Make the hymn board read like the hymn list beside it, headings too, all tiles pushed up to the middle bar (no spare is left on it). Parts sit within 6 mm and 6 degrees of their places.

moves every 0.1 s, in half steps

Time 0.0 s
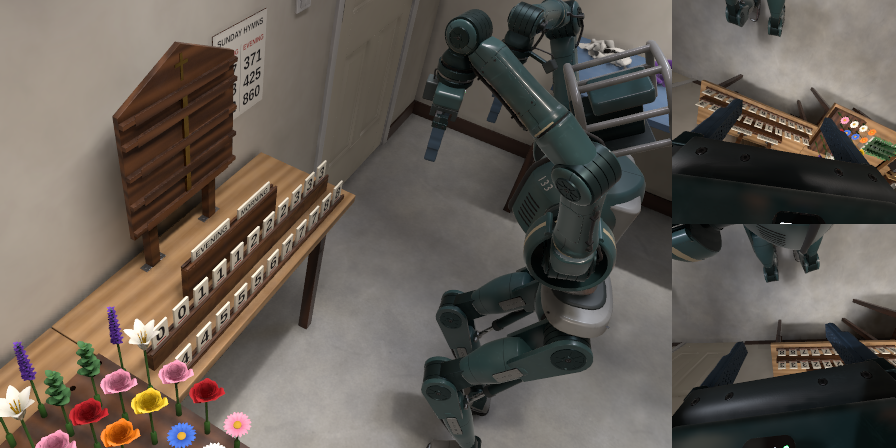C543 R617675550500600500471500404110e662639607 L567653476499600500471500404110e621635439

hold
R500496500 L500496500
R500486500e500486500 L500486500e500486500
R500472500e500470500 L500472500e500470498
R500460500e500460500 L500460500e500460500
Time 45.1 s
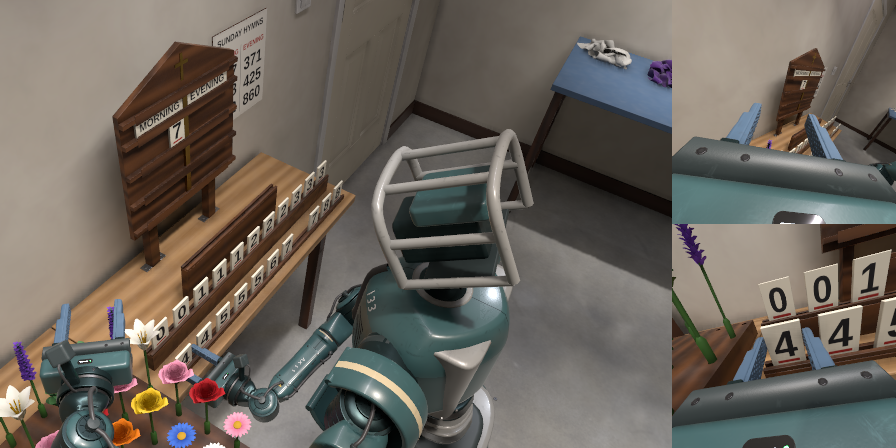C543 R452790438412500548548499588050e549765464 L432685388476504597597502524062e503701290

hold
hold
hold
R500490500
R500470500
R498444500
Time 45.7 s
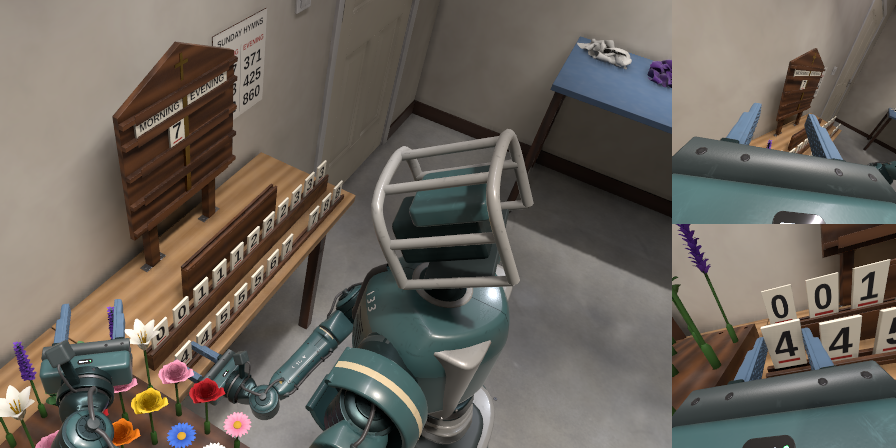C543 R452786438412500548548499588049e549765465 L432685388476504597597502524062e503701290

R498420498
R497408507
R491404516498500500500
R481410535498500498500
R470418551499500496500e479474545
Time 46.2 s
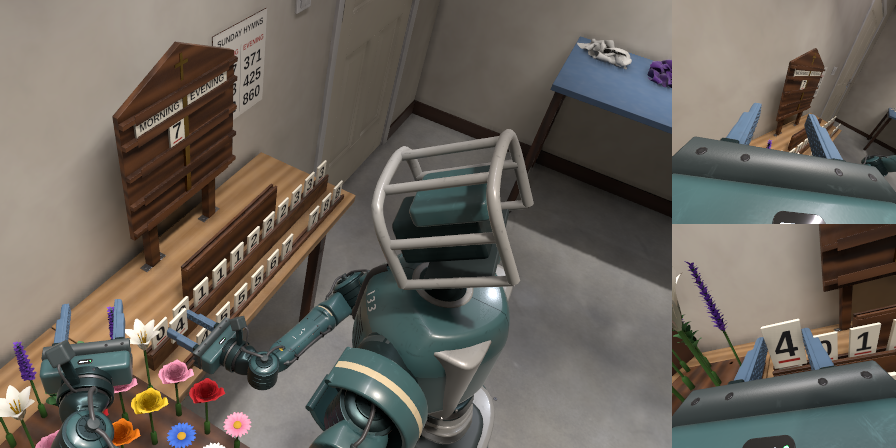C543 R450764442412502548548499588049e547763473 L432685388476504597597502524062e503701290

R462424563499500496500
R461426566497500497500
R463428565497500497500
R463428567497500495500
R463428565497500495500
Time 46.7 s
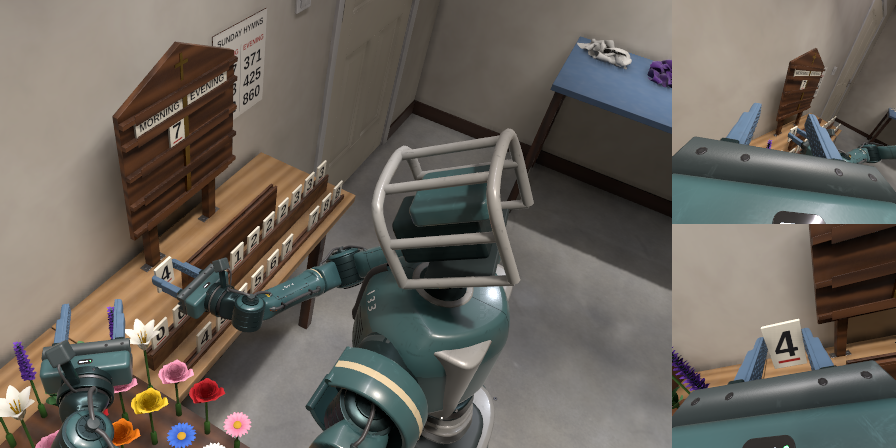C543 R440744459412507547548499588049e541754485 L432685388476504597597502524062e503700290

R463426565497500497500
R465426565497500497500
R465428567497500495500
R463428567497500495500
R463428565497500495500
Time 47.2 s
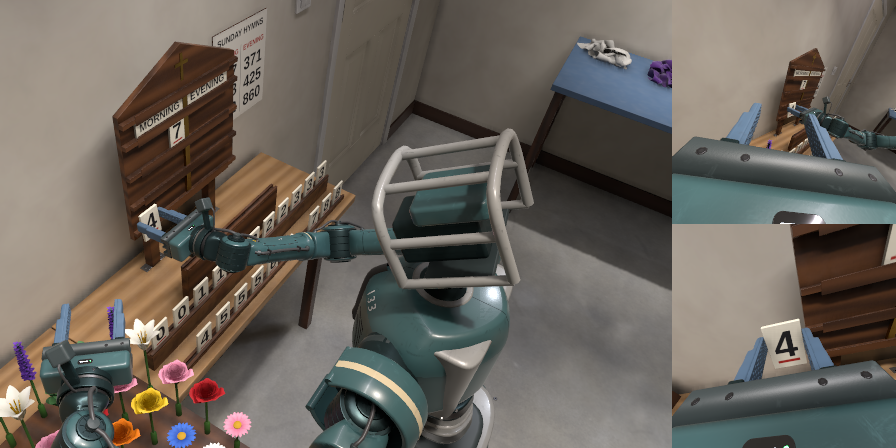C543 R428722479413513547548499588049e534743493 L432685388476504597597502524062e503700290

R463428565497500495500
R465428565497500495500
R468434560
R474446549499500496500
R484466530
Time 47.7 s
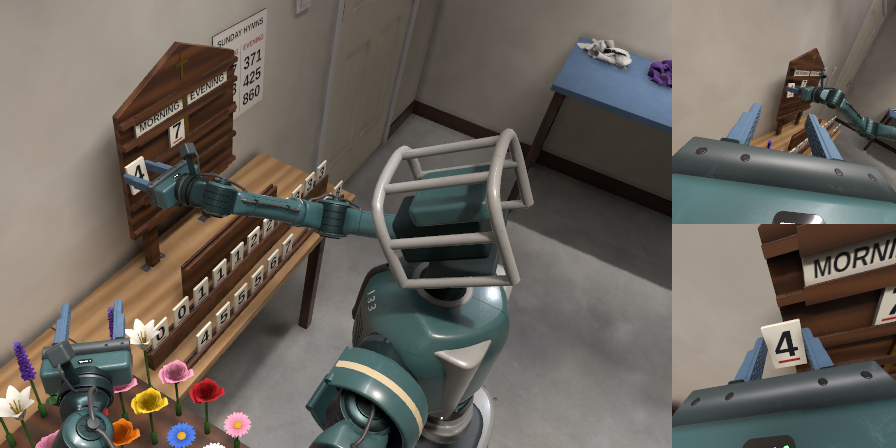C543 R420705495414518547548498588049e529728498 L432685388476504597597502524062e503700290

R492484512
hold
R500500500
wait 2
R486500509
R473498516
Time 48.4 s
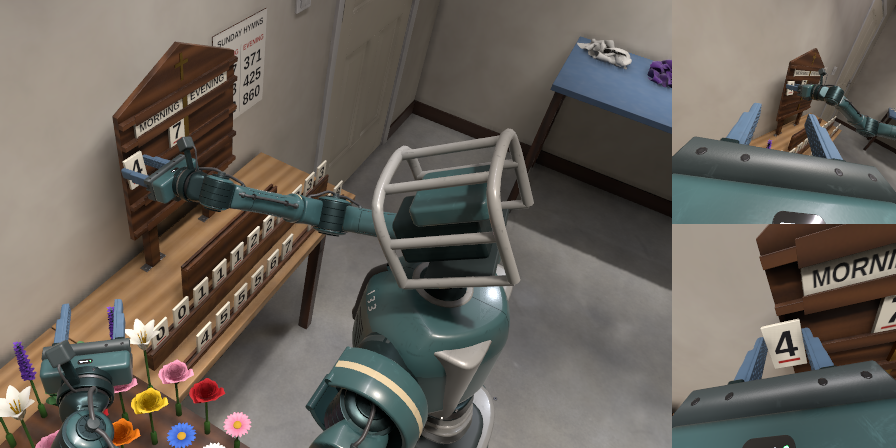C543 R419704496414518547548498588049e528726498 L432685388476504597597502524062e503700290

R476496513
R487494507501498506500
R493496506508500517500
R494500511514500526500
R502500520512500520500
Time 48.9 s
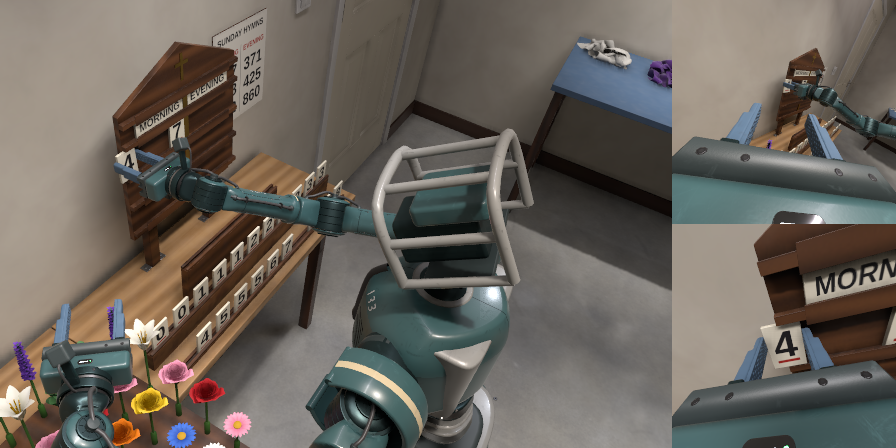C543 R414703499412506548548499588049e528727498 L432685388476504597597502524062e503700290

R514502528506500509500
R520500535
R522500538500500500510
R523498540500500500509
R523500540
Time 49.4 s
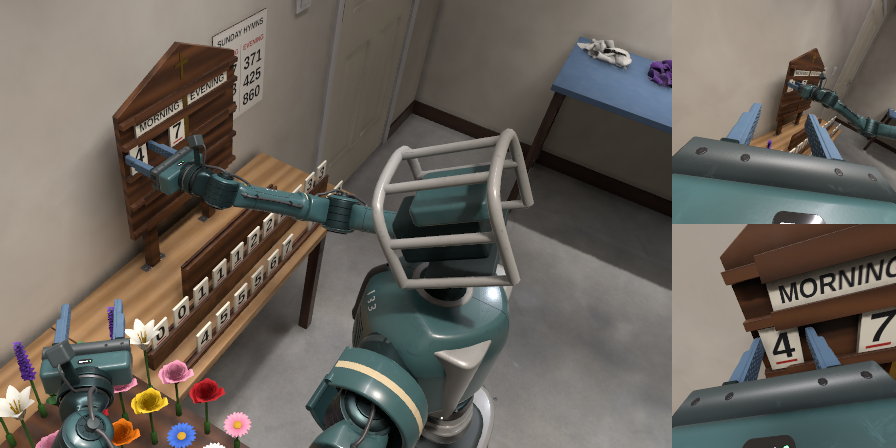C543 R419703509412501548547498588059e534730505 L432685388476504597597502524062e503700290

R521500539
R520500537500502500500
R521498532500514500500
R523498530500526500500
R522500528500522502500
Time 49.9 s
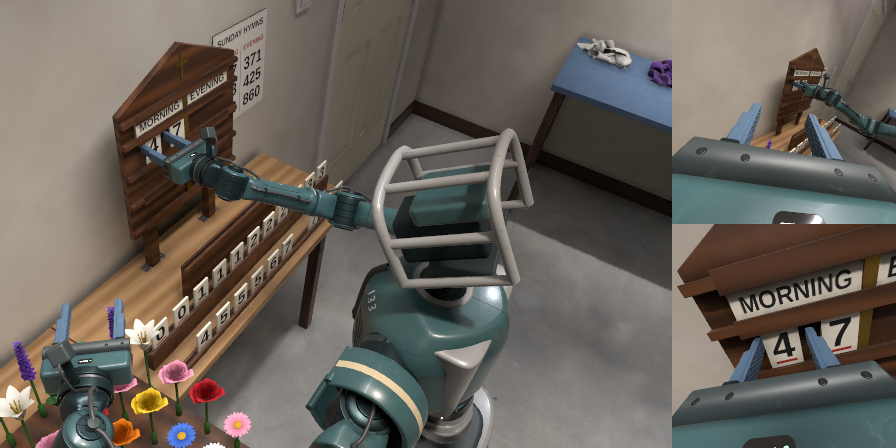C543 R424703517415501553553498585058e537730509 L432685388476504597597502524062e503700290

R521500532500516502500
R516500527
R510500516
R506500509
hold
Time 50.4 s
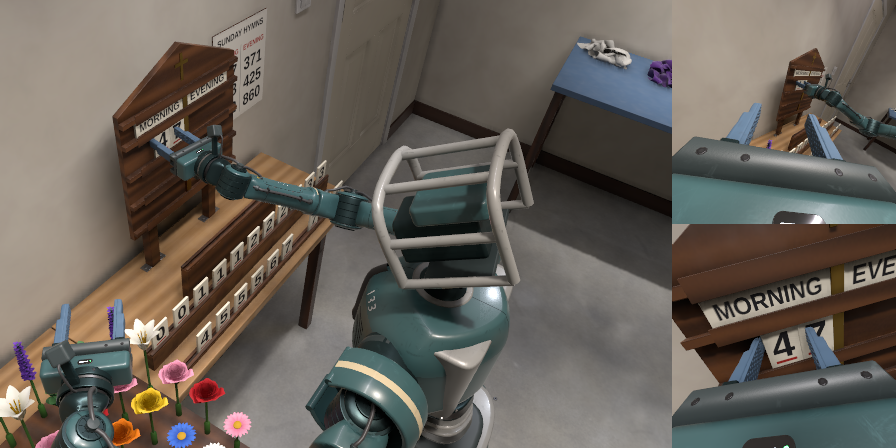C543 R429703523421500561561499579058e539731510 L432685388476504597597502524062e503700290

hold
R524506487
R548518473500502500504
R563546478500498500500
R565572490500494500500
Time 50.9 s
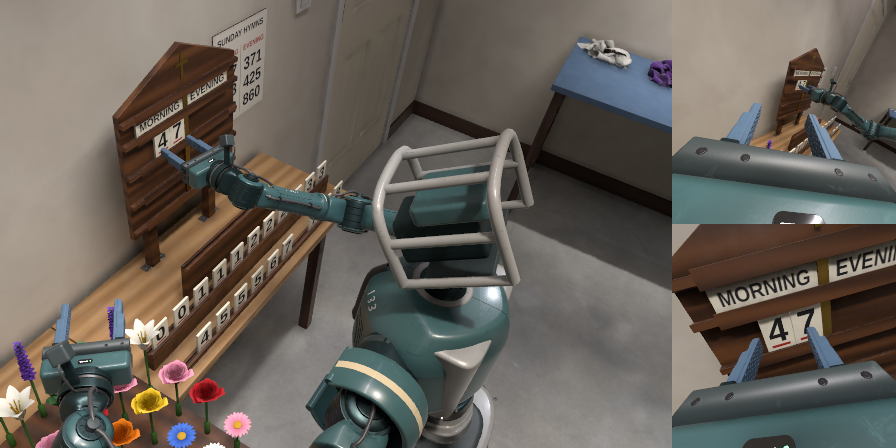C543 R437708520421500561561499579062e545737512 L432685388476504597597502524062e503700290

R567586498500494500500
R569586498500494500500
R569586496500492500500
R569588498500492500500
R569588498500492500500
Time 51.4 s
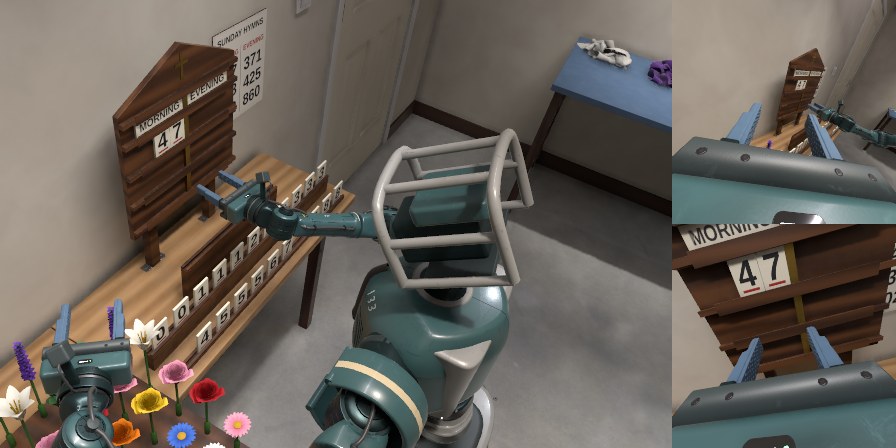C543 R456731519417500556556499583062e569749518 L432685388476504597597502524062e503700290

R567586498500494500500
R569586498500494498500
R569586498500492498500
R567586500500492500500
R564590501500494500500
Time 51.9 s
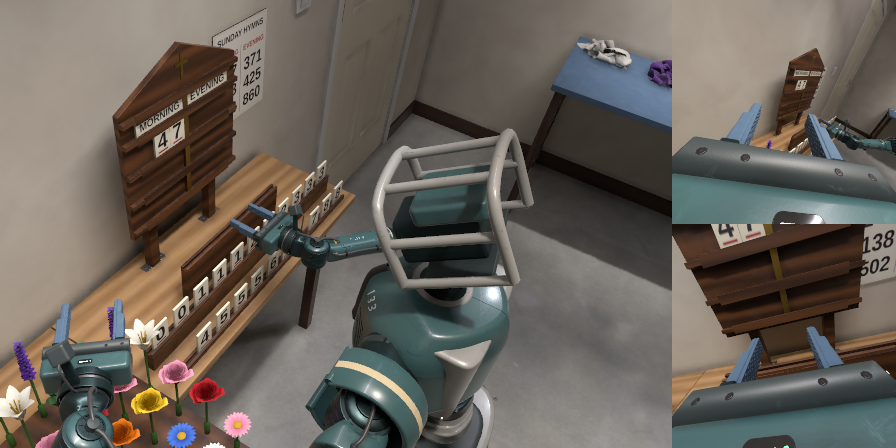C543 R475754518413501549549499587062e593752519 L432685388476504597597502524062e503700290

R557594506500496500500
R548594512
R534582515500498500500
R522566516
R510538510
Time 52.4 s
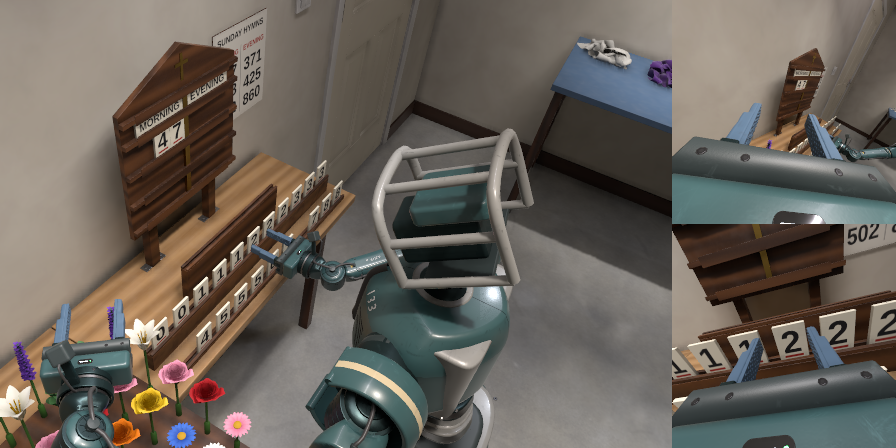C543 R487777521412500547547499588062e604754515 L432685388476504597597502524062e503700290

hold
hold
R500500500
R497500503
R484502512
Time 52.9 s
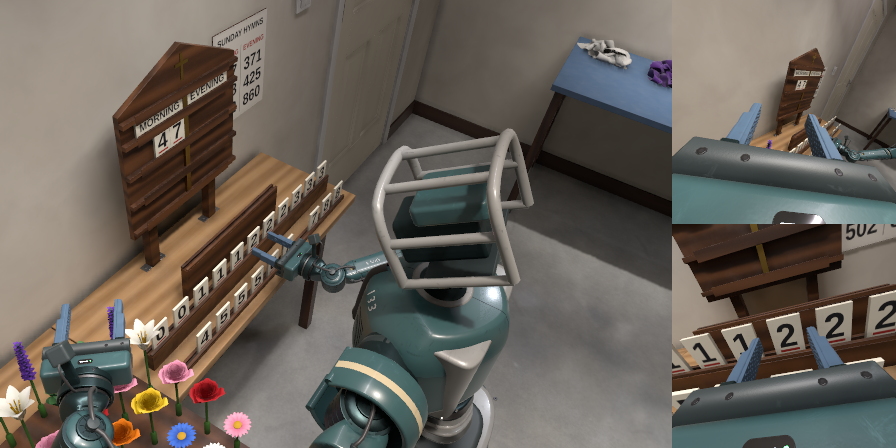C543 R487779522412501547547499588062e604754515 L432685388476504597597502524062e503700290

R470502521500502500500
R471502518
R480500512
hold
R498498502
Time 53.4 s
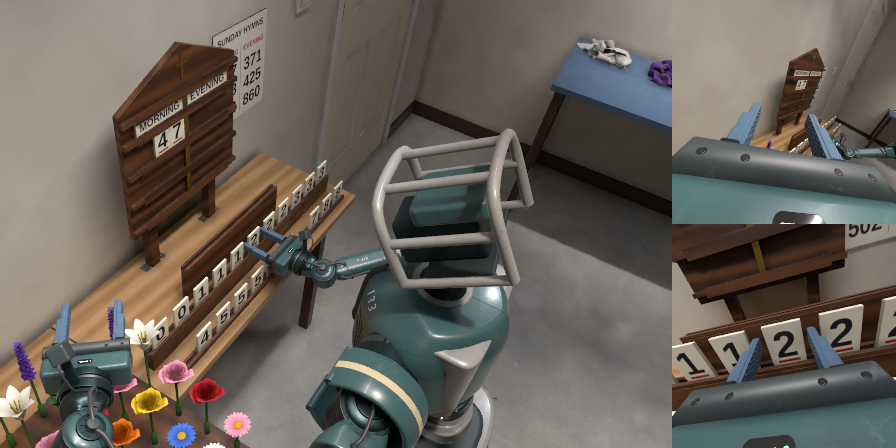C543 R481779525412500548548499588062e599756515 L432685388476504597597502524062e503700290

hold
R500500500500500500481
R500500500
hold
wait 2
R500500500500500500494
